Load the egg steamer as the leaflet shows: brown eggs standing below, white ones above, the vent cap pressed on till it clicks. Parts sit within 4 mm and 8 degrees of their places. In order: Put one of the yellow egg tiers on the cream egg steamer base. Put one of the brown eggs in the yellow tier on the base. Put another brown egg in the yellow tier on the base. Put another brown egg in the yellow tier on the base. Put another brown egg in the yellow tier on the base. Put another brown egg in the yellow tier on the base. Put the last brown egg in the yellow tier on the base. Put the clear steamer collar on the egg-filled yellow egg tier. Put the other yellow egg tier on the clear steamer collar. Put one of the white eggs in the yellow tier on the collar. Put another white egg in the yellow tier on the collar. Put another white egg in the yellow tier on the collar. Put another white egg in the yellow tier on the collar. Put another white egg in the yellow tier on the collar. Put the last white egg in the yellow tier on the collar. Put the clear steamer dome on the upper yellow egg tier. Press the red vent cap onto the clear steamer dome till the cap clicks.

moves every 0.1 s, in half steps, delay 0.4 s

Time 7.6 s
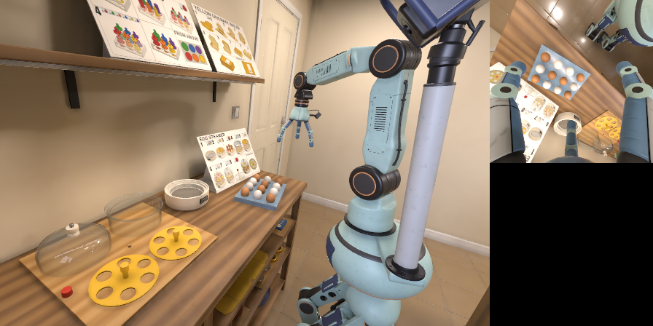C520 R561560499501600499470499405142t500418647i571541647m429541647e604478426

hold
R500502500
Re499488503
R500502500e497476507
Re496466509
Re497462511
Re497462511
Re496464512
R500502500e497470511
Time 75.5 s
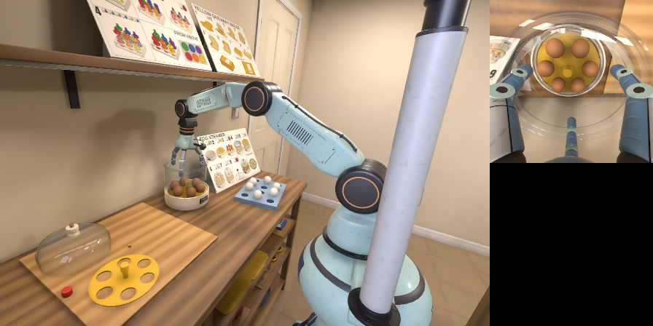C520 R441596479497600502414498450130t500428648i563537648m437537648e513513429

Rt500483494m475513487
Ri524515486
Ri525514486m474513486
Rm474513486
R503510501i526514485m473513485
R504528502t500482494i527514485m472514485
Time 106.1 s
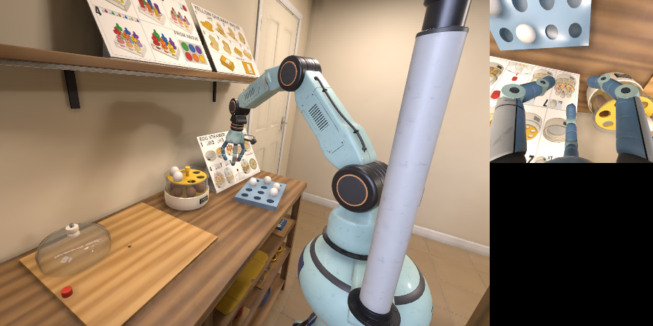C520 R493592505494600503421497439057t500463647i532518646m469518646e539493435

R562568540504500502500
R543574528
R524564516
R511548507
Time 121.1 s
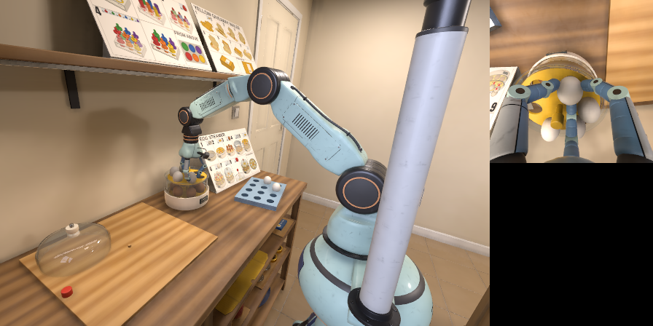C520 R449601467500600500408500461036t500471646i521513646m479512646e516504423

Rt500498500i502501500m498501500
R500498500t500496500i503502500m496502500
R500484500t500492500i509505500m491505500
R503468501t500493500m491505500
R518454510t500497500
R537448527
R563462546
R583480560
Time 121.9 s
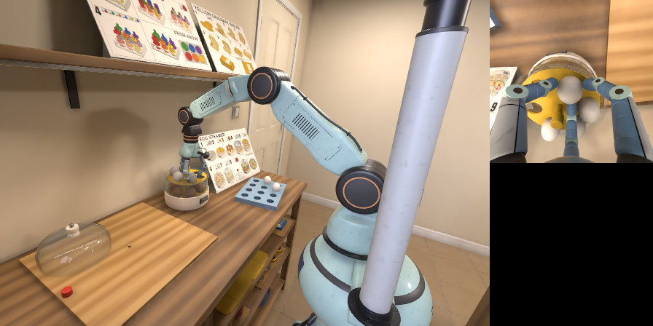C520 R449600467500600500408500461046t500466647i526515647m475515646e516503423

R589496565500502500500
R592504566
R594510567
R591512564
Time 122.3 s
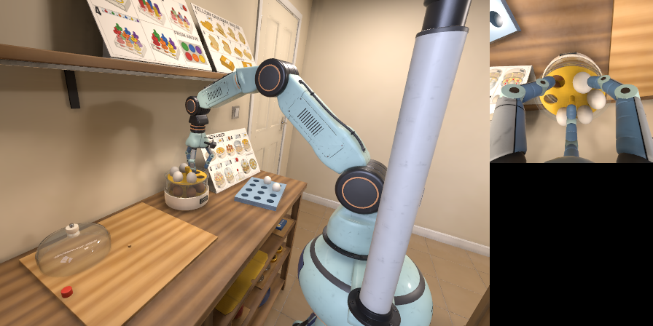C520 R457590473500600500408500461057t500463647i532518647m468519646e523497424

R589512565
R591512564501502497500
R593512565
R594514567
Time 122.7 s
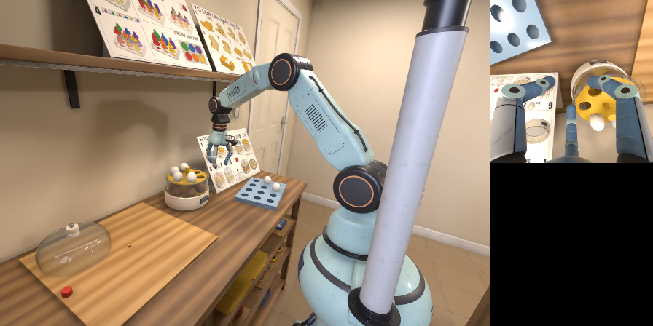C520 R477591487499600500407499462058t500463647i532518647m468519646e532493429

R589514565
R592514566
R591516564
R589520565502502499500
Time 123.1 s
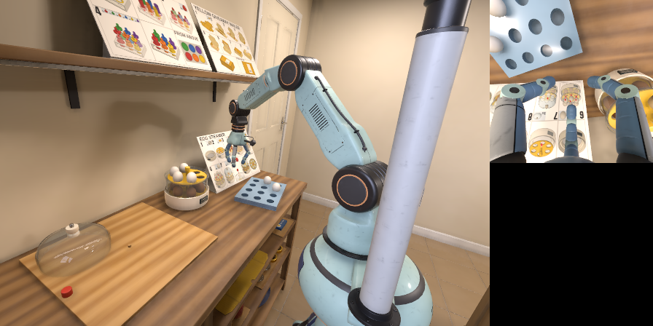C520 R497593502500600500407500463058t500463647i532518647m468519646e540493436

R588532564
R583540560
R571554551
R554564539
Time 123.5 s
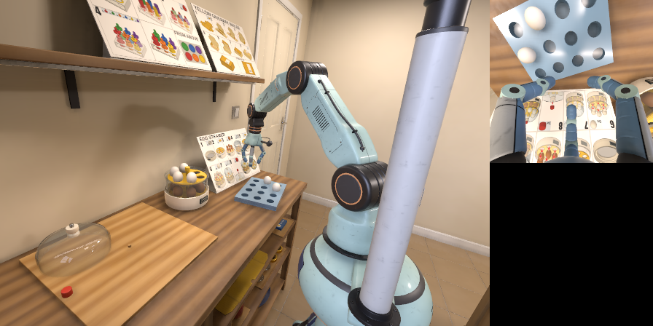C520 R517596516500600500407500463058t500463647i532518647m468519646e548496444

R533564524
R514548512
R507528503
R502510499
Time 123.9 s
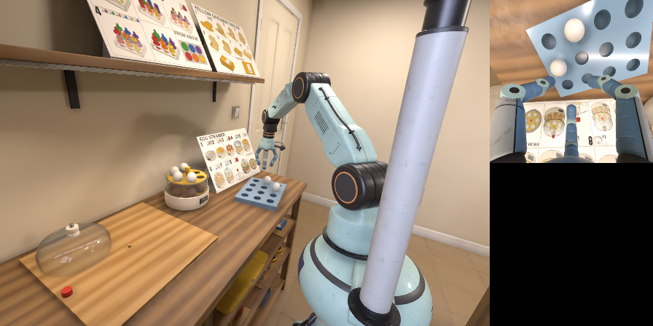C520 R534605529500600500407500464058t500463647i532518647m468519646e555504454

hold
hold
hold
R500524500t500505500i496497500m504498500
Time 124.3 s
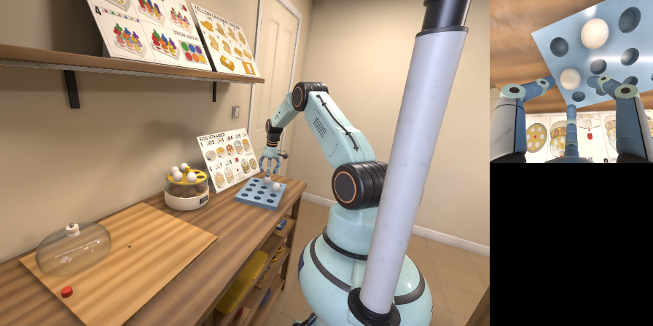C520 R539616532500600500407500464058t500463647i532518647m468519646e557510459

R500548500
R501550502t500505500i496497500m504498500
R501538502t500505500i495498500m504497500
R500520500t500505500i495498500m504497500
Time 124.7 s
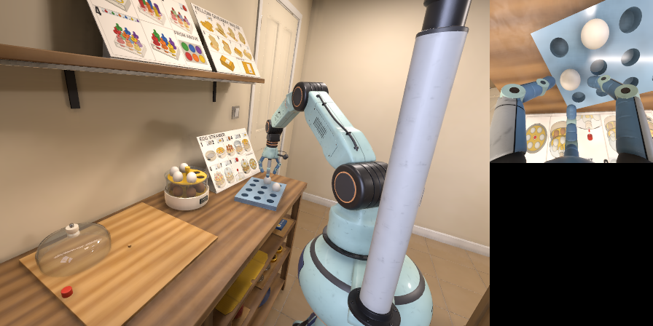C520 R539616532500600500407500464058t500463647i532518647m468519646e557510458

Rt500505500i495498500m504497500
Rt500500501i496497500m504498500
Rt500499500i496497500m504498500
Ri496497500m499500500
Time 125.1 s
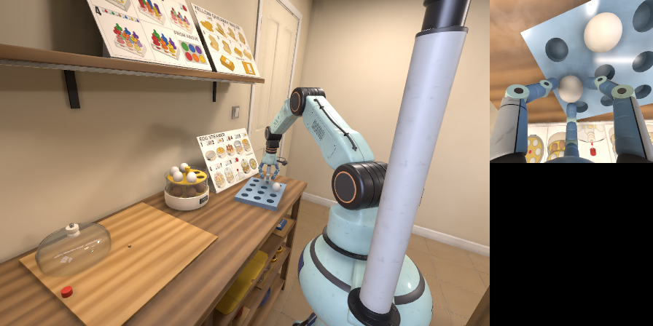C520 R539625532500600500407500464046t500470647i527515647m473516646e556515461

Rt500505499i497498499m503498499
Rt500510497i492496496m509495496
Rt500511497i491495496m511494496
R500498500t500509497i491495496
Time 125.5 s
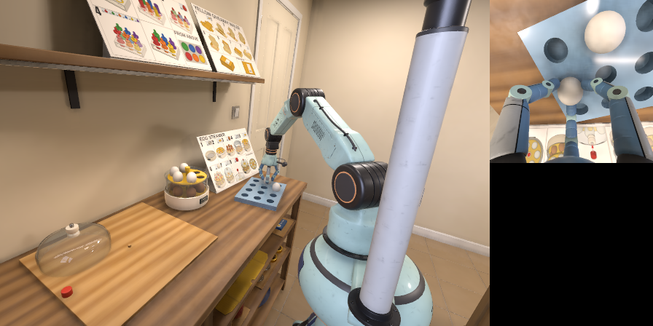C520 R539626532500600500407500464039t500471647i522512647m476514647e556515461

R500486500
R500472500
R496452498
R490432495
R471422487
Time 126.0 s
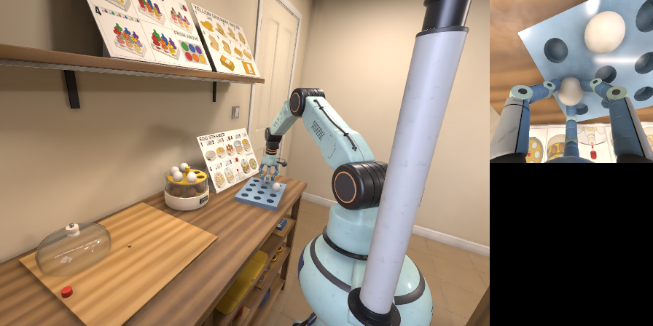C520 R539626532500600500407500464036t500473647i521512647m477514646e556515461

R452418478
R430430470
R418444465t500510496i490494495m511493495
R412460462498498501500t500511496i488493494m512492495
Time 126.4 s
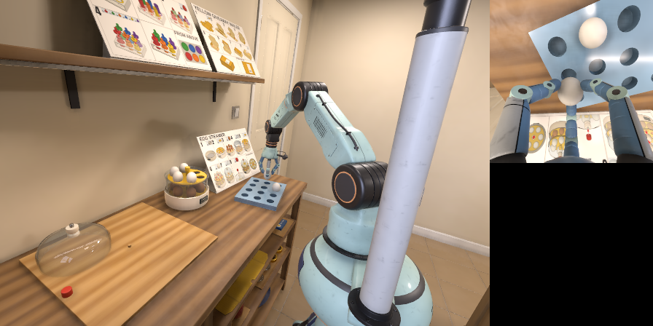C520 R538614531500600500407500464036t500473647i521512647m477514646e556509458

R408470460t500512496i487492494m514491494
R405478459t500510496i489493495m512492495
R404482458500498500500t500508497i491495496m509494496
R404486458
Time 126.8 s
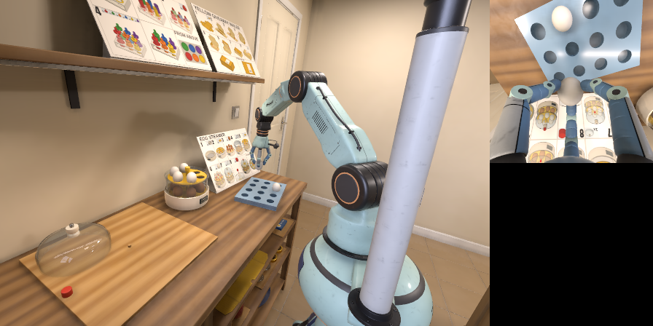C520 R522600525500600501407500464036t500473647i521512646m477514646e551502451

R401486457
R404486458498498501500
R404484458
R404486458
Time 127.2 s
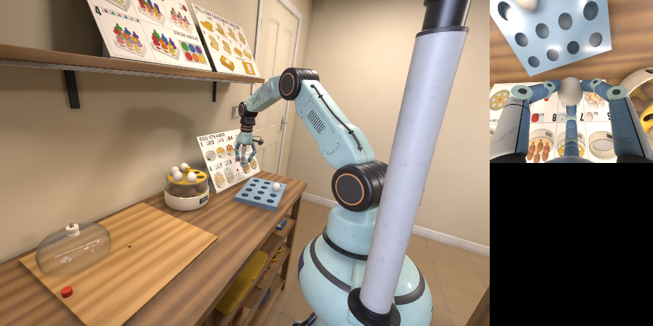C520 R502595516501600501407501462036t500473647i521512646m477514646e542500445

R404488458
R404490458498498501500t500509497i490494496m511492496
R405494459t500510497i488493495m512492495
R411500461t500511496i487492494m514491494
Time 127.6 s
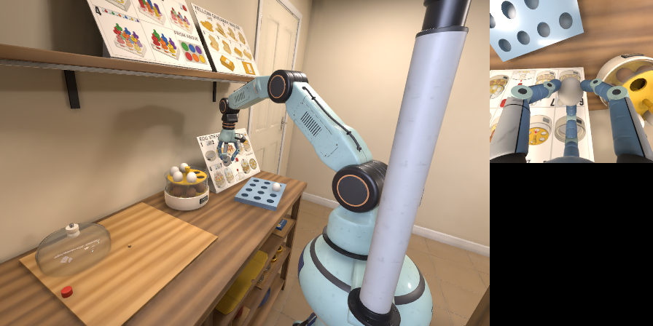C520 R481592506501600500408501461036t500473647i521513646m477514646e533503441

R420508464501498502500
R444518478
R469526488m513491494
R488518496
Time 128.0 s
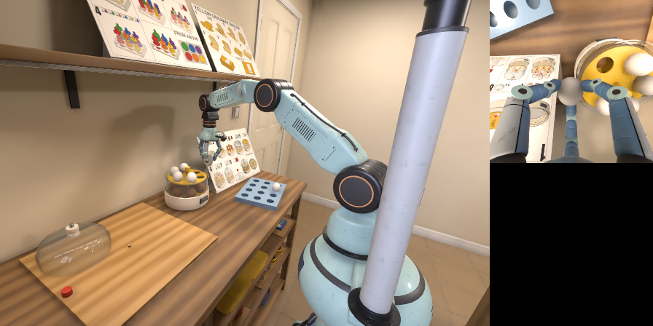C520 R460590497501600500408500460036t500473647i521512646m477514646e522510438

R496506498
hold
R500500500
hold
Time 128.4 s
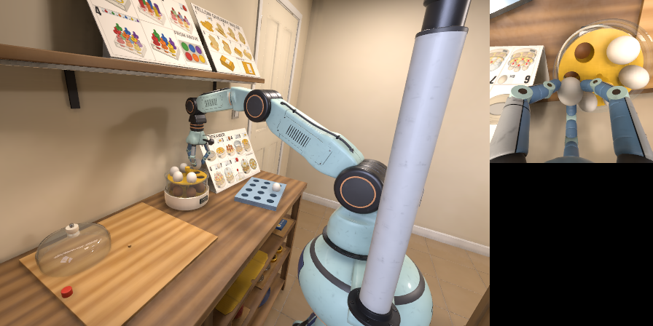C520 R449595492501600500408501460036t500473647i521512646m477513646e515519436

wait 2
R502516499
R502532499
R502532499
R500518500t500510496i489494495m511492495
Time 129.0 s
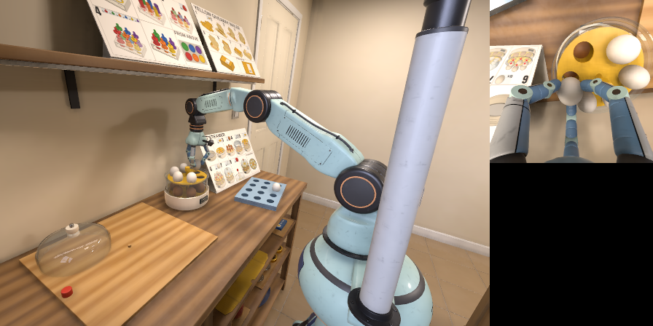C520 R449595492500600500408500460036t500473647i521512646m477513646e515519436

R500508500t500508497i491495496m509493496
hold
hold
hold
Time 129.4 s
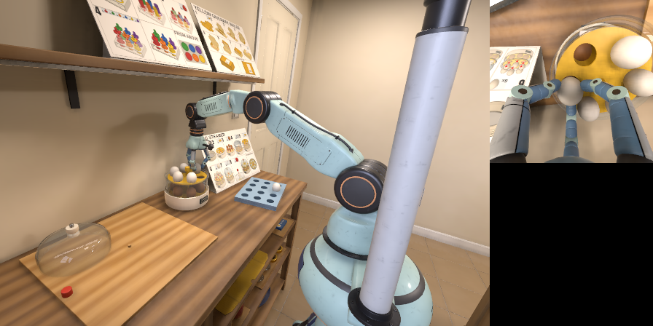C520 R449600492500600500408500460036t500473647i521512646m477513646e514520437

R500500500t500504498i495498498m505497498
R500502500t500501500i499500500m501500500
Rt500498500i502501500m498501500
R500496500t500496500i504502500m496502500
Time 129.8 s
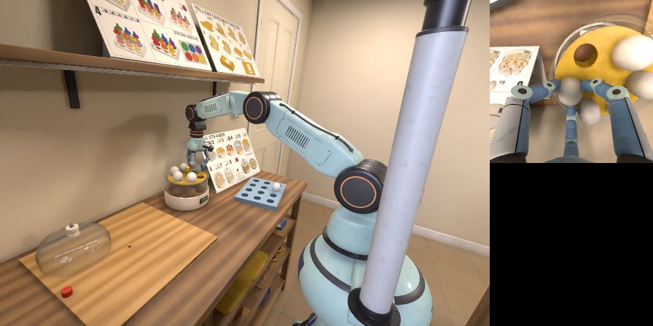C520 R449601492500600500408500460036t500473647i521512646m477513646e514520437

R500484500t500491500i510505500m492504500
R503470501i509505500m493504500
R524460504m496502500
R553460510t500499500m499501500
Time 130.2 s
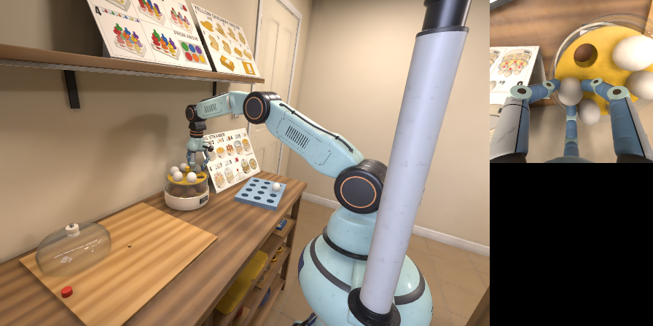C520 R449601492500600500408500460039t500472647i522513647m476514647e514520437

R582474516
R599492520
R610504522
R610510522
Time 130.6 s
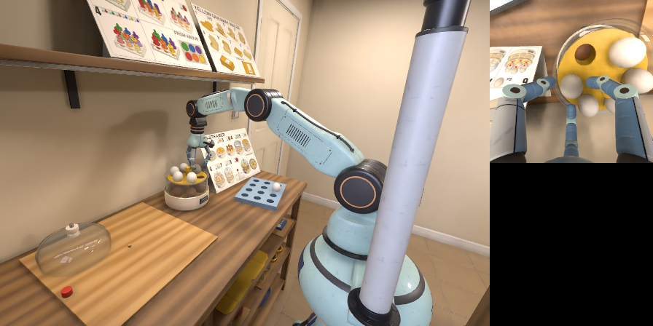C520 R451596492500600500408500460056t500463647i531518646m468518647e516517436

R611512521
R610514520
R609514521
R610516522501502497500
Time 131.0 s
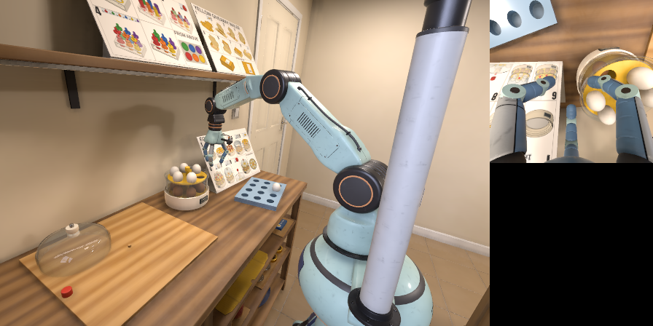C520 R472593497500600500409500460057t500463647i532518646m469518647e528502436

R609516521
R609514521
R609516521
R610520522
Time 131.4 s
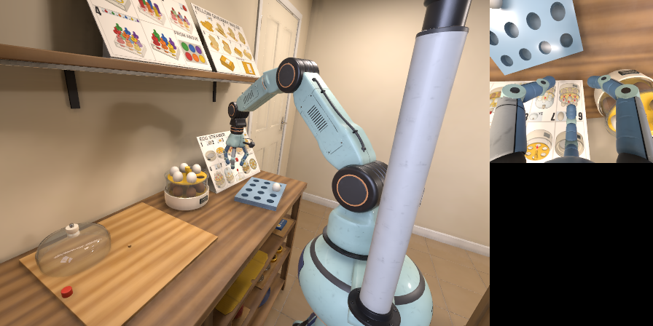C520 R496596501499600500408499460057t500463647i532518646m469518647e540494436

R607526522
R603534519
R593544518
R579554515
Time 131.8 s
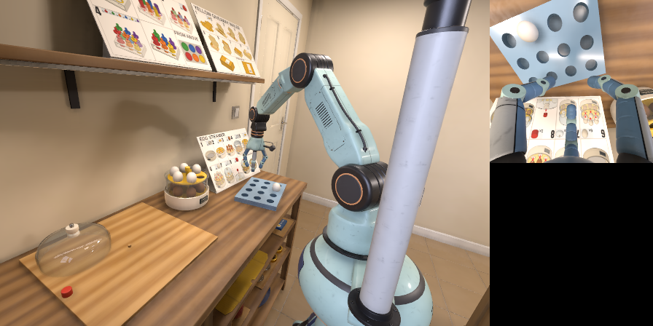C520 R520599506500600500408500460057t500463647i532518646m469518647e550490438

R548552510
R522546505
R507526500
R502508499
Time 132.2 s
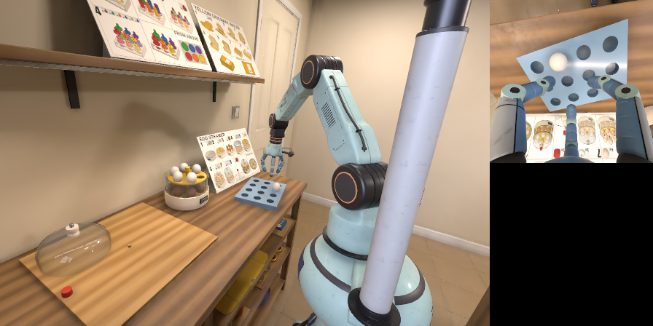C520 R542607510499600500408499460057t500463647i532518646m469518647e559491443

hold
hold
hold
R499524503t500506500i496498500m504498500
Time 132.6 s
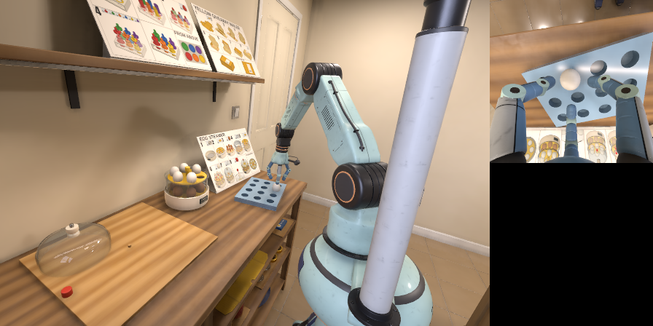C520 R549616512500600500408500460057t500463647i532518646m469518647e561495448

R501548502
R501552502t500506500i496498500m504498500
R500538500t500506500i496498500m504497500
R500518500t500506500i496498500m504497500
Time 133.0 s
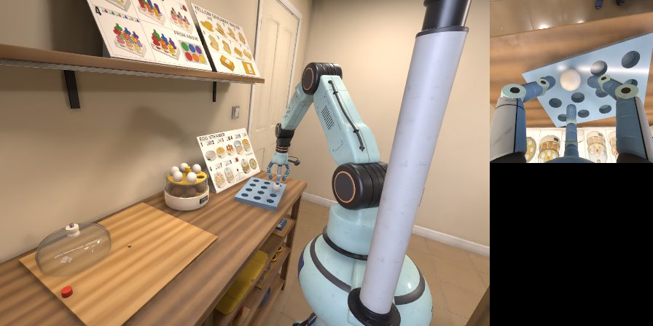C520 R549616512500600500408500460057t500464647i532518646m469518647e561495448

R499506498t500506500i496498500m504498500
Rt500500499i496498500m504498500
Ri496497500m501500500
Rt500500499i496497500
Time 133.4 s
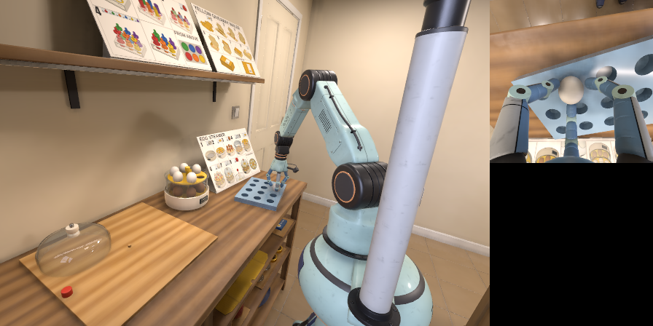C520 R549626512500600500408500460044t500472647i527516646m474515647e560500452

Rt500502500i499499500m502499500
Rt500506499i495498498m507496498
Rt500510497i491495496m511493496
R500498500
R500488500
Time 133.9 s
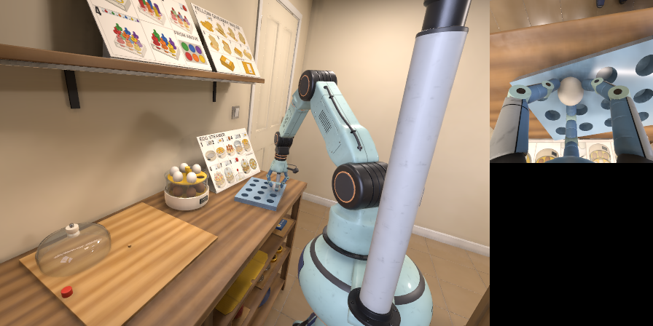C520 R549626512500600500408500461039t500471647i523513647m475514647e560500452

R500472500
R497450499i491495496m510493495
R491432496500498500500t500509497m511493495
R472424489500496500500
R450422483500494500500i490495496
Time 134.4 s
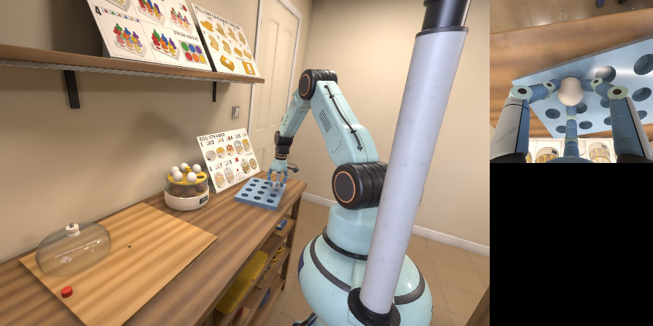C520 R549624512500600500408500460037t500473647i522513646m477513647e560500452

R430432477499494498500t500510496i489494495m511492495
R417444471497492499500t500511496i488493495m513491494
R409460469498492501500
R405468467498492501500t500511496
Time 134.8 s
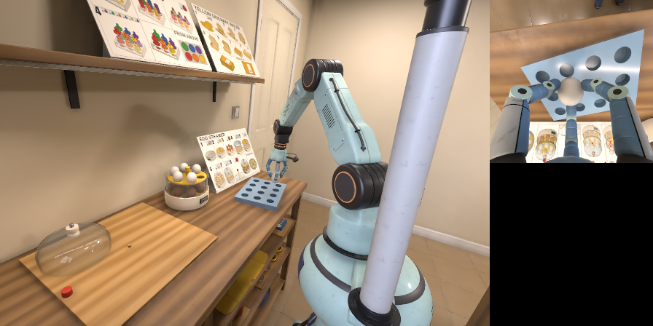C520 R545610510500600500409500459037t500473647i522513646m477513646e560492445

R403478468500494500500
R403484468500494500500
R402486466498492501500
R399484465499492503500
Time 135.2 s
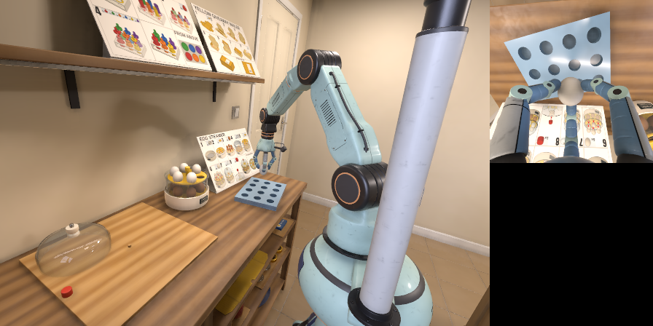C520 R526598504500600500411500454036t500473646i522513646m477513646e554487437

R402486466499494503500
R402486466498494501500
R400486467500492500500
R400488467501492502500m512490494
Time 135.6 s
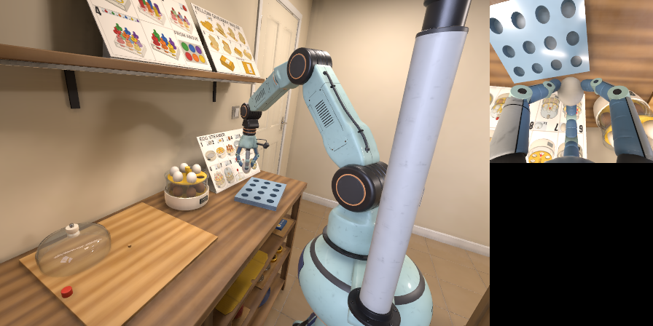C520 R505595497501600500414501449036t500473646i522512646m477513646e545488433

R400490467499492503500
R404492465498492501500
R408500467500494500500
R418508473501496502500
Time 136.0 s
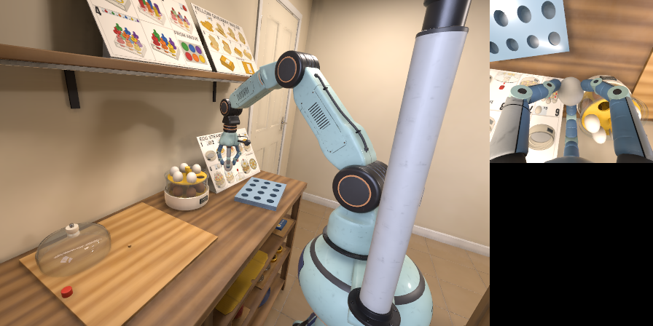C520 R483592489501600500417501444036t500473646i522512646m477513646e536491430

R442520481499496503500
R468526489
R488518496
hold
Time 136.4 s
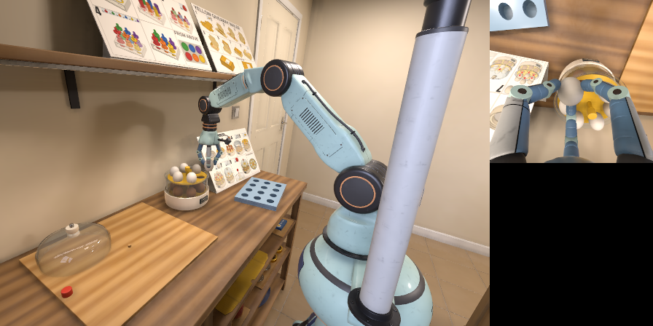C520 R463591482501600500420501440036t500473646i522512646m477513646e526498428

hold
hold
hold
R500518500
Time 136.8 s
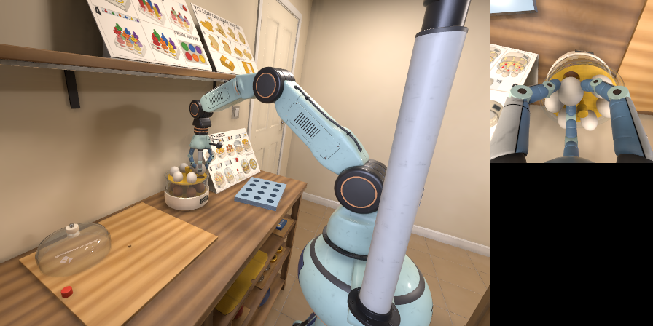C520 R457595480500600500421500439036t500473646i522512646m477513646e520503428

R499534498
R499532498
R500520500
R500508500
R500502500
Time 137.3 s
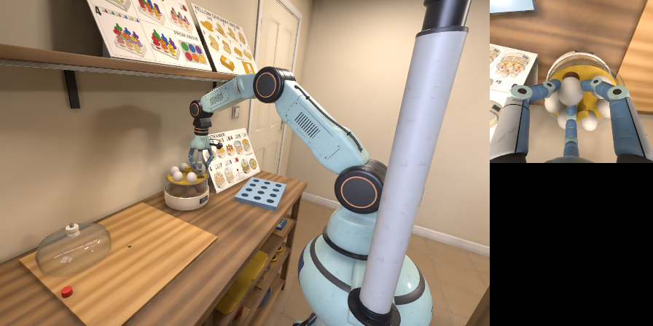C520 R457596480500600500421500439036t500473646i522512646m477513646e520503429

hold
hold
R500502500t500506498i494497498m506495498
Rt500501500i499500500m501500500
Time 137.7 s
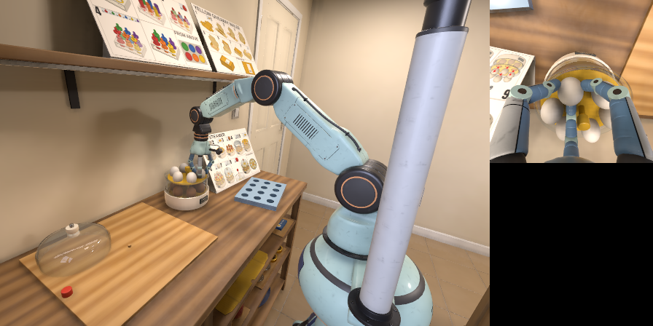C520 R457601480500600500421500439036t500473647i522512646m477513646e519505429

Rt500498500i502501500m498501500
R500498500t500496500i504502500m497502500
R500486500t500495500i506503500m495503500
R497468499t500496500i505503500
R491448489t500498500
R479438473500498500500
R458446451501494502500
R440460429501492502500
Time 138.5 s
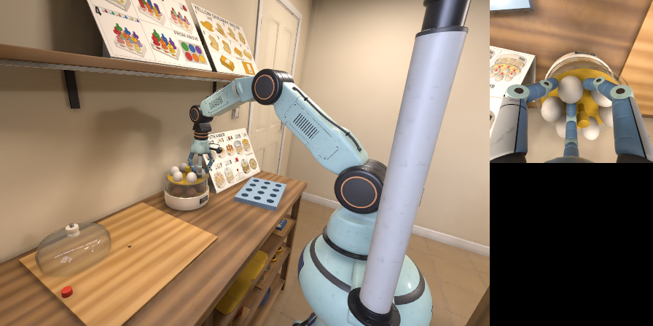C520 R457599480500600500421500439047t500468647i527515646m473515647e520504429

R431476418499492503500
R427486415500492504500
R427496415500494504500
R430502416500494504500
